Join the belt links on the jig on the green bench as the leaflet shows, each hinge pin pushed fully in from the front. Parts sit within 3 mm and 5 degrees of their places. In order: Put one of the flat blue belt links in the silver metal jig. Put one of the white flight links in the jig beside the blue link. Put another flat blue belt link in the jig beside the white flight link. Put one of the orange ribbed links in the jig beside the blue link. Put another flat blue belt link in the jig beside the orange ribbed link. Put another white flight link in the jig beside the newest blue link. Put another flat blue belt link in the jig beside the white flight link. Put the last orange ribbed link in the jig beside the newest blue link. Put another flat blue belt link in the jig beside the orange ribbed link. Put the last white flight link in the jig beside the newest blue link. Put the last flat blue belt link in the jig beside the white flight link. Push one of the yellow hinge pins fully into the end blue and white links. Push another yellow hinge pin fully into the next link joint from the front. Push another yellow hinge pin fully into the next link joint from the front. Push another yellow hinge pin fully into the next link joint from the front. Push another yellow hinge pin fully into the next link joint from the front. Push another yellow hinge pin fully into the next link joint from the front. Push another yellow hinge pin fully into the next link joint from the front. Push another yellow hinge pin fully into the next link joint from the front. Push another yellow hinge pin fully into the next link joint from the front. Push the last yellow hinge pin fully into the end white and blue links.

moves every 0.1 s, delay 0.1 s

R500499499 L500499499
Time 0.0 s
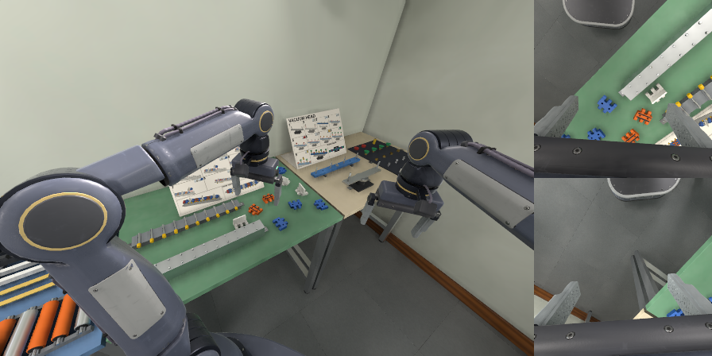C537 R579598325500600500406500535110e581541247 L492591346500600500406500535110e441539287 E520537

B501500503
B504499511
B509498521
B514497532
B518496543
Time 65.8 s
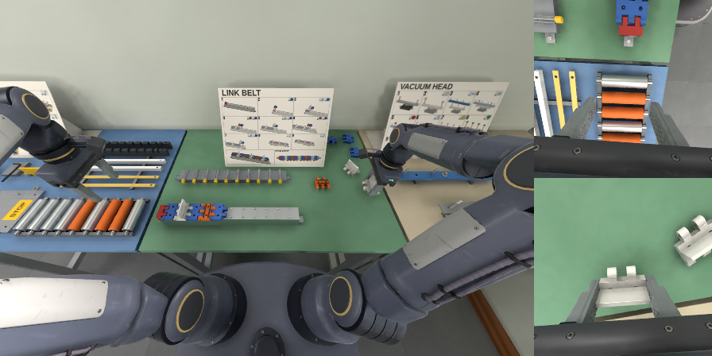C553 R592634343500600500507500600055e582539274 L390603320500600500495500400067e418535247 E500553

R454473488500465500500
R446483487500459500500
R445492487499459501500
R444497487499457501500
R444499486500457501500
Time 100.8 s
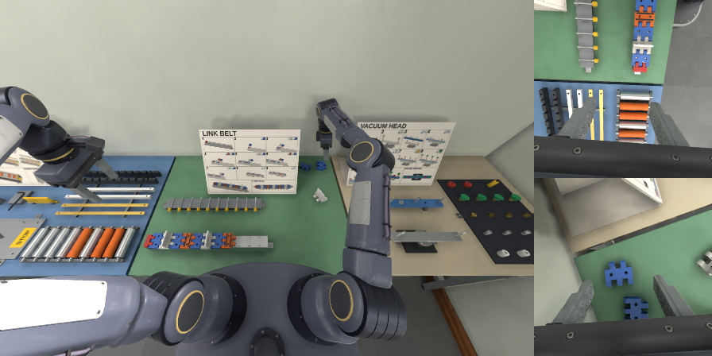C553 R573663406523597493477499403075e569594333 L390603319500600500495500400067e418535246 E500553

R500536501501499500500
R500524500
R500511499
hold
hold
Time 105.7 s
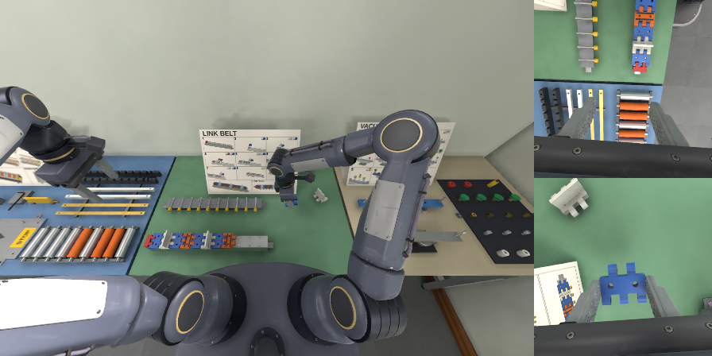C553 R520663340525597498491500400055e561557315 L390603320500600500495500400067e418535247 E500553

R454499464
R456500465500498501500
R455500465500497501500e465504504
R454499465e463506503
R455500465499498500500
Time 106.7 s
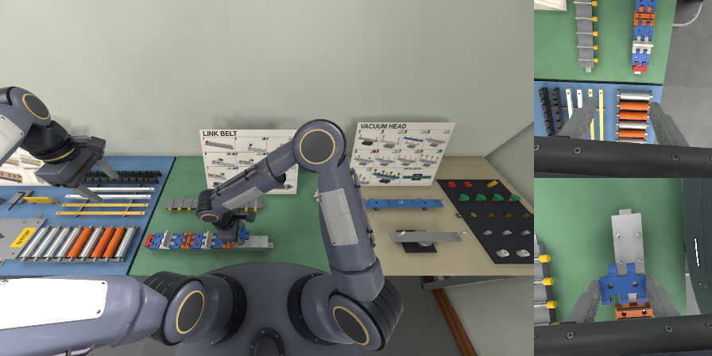C553 R474664306524597500499500400055e523562314 L390603320500600500495500400067e419535247 E500553

R496507496
hold
R501499499500500500500
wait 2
R501500499
R502501499
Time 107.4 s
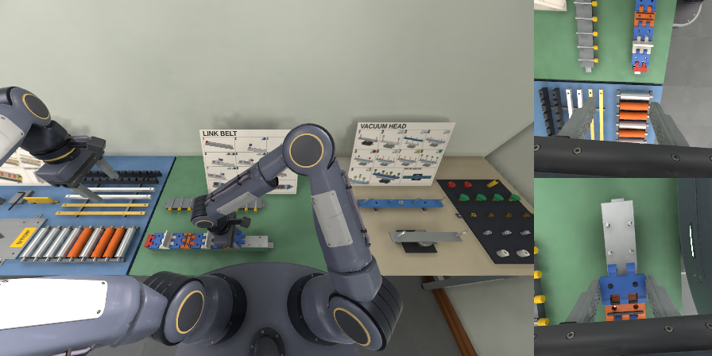C553 R473666305524597500499500400055e521563314 L390603320500600500495500400067e419535247 E500553

R502503499
R502504499
R501504499
R501504499
R501504499
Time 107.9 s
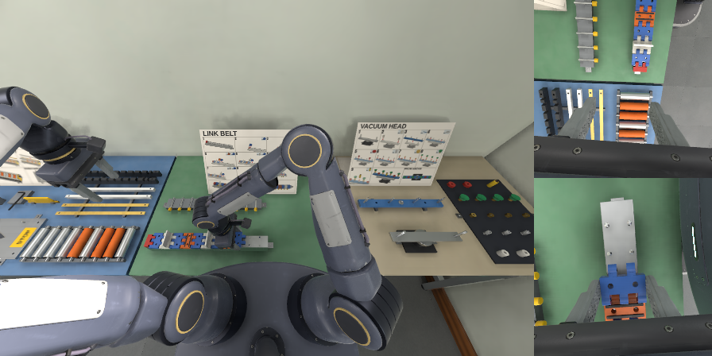C553 R473668305524597500499500400055e520564315 L390603320500600500495500400067e419535247 E500553

R501504499
R501504500
R501504500
R501504499
hold
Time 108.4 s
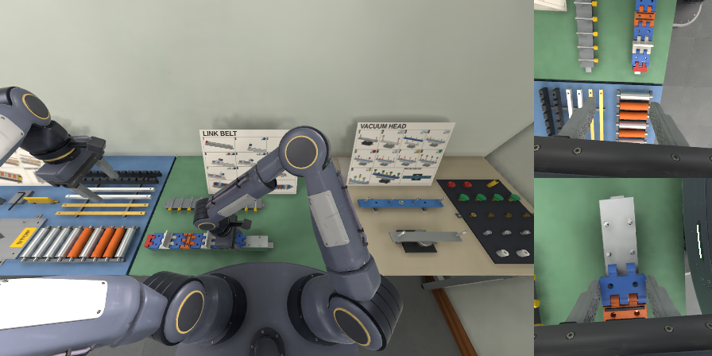C553 R473671305524597500499500400055e519565315 L390603320500600500495500400067e419535247 E500553

hold
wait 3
R502500500
hold
hold
hold
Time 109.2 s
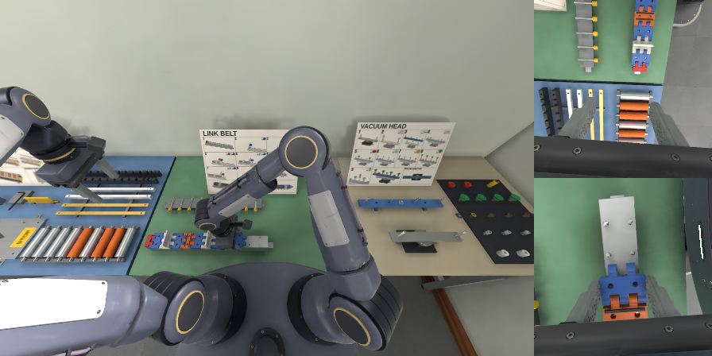C553 R473671305524597500499500400055e519565315 L390603320500600500495500400067e419535247 E500553

R501500499500500500512
hold
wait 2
R501499499
hold
R501495499
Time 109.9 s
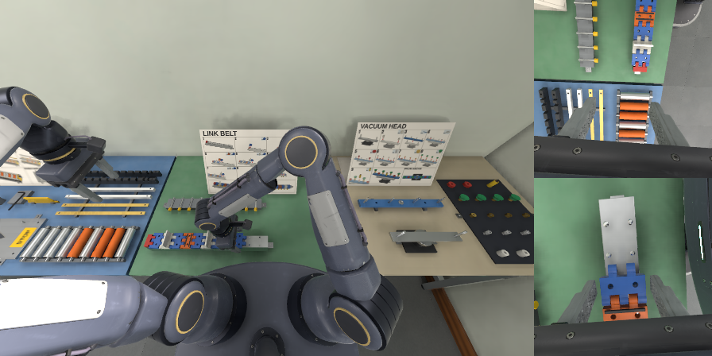C553 R473671305524597500499500400067e519565315 L390603320500600500495500400067e419535247 E500553

R502486499500501500500
R509479504500508501500e518489500
R523477513501520502500e535484501
R537480520501531503500
R545487524501538503500
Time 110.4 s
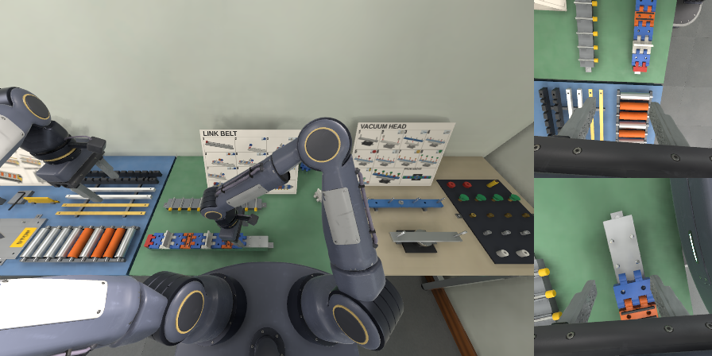C553 R482661310521598494473500404067e533558314 L390603320500600500495500400067e419535247 E500553

R548493527502541503500
R547497528502541503500
R547499528502541503500
R548500529503542502500
R548500529504542502500
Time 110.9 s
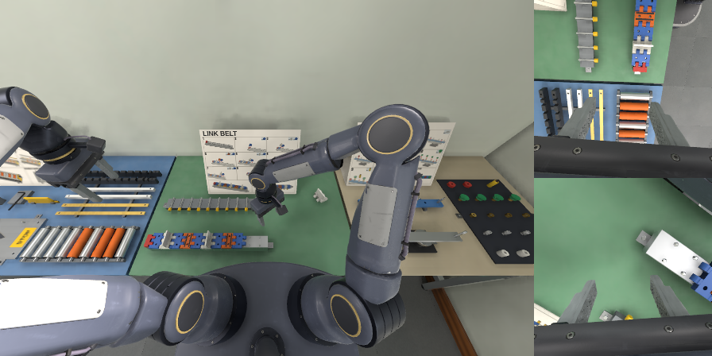C553 R507660325507599487413500451067e557551309 L390603320500600500495500400067e418535247 E500553

R549499530504542501500e533494486
R549499530504541500500
R550500531505542500500
R548500530504541499500
R549500530504541498500
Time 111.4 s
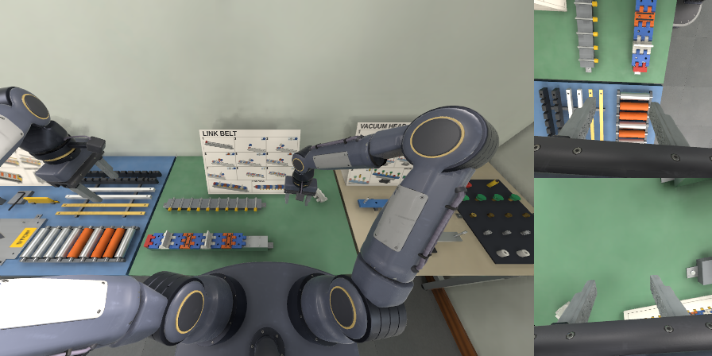C553 R534660342498600492404500528067e571548302 L390603320500600500495500400067e418535247 E500553

R550501531504542498500
R549505530504541498500
R548511528503539497500
R540520523502532497500
R528525516502523498500
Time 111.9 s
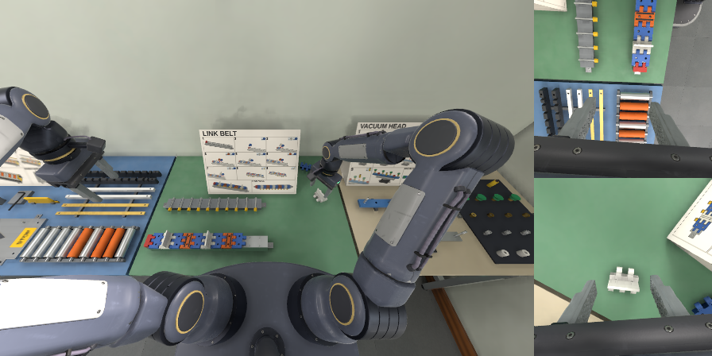C553 R559665357499600499447500585067e574551304 L390603320500600500495500400067e418535247 E500553

R513524508501511499500
R503516501
R500507499501500500500
hold
hold
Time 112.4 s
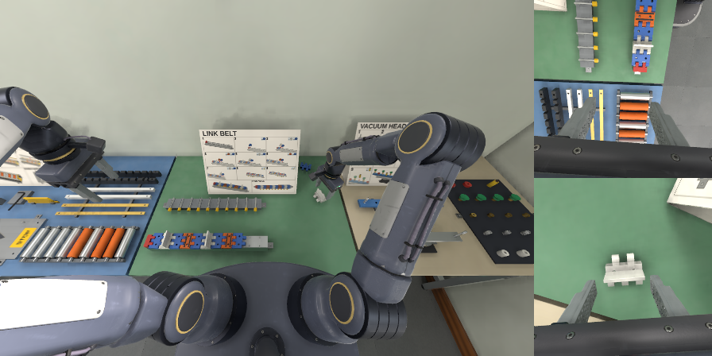C553 R562673360500600500456500590067e574555309 L390603320500600500495500400067e418535247 E500553

hold
hold
hold
R499500499
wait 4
R500502499
R500505499
